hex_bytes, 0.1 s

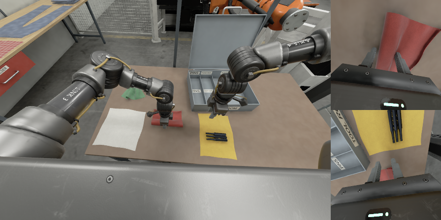R 236 501 293, 0 100 -1, -8 -1 -100, 30. L -2 659 314, 0 100 0, 8 0 100, 53. Base. Head 2 58. Camera 1494, 0 85 53, 100 0 0

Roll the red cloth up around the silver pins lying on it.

800800800800800800BB080080080080080080088C800800800800800
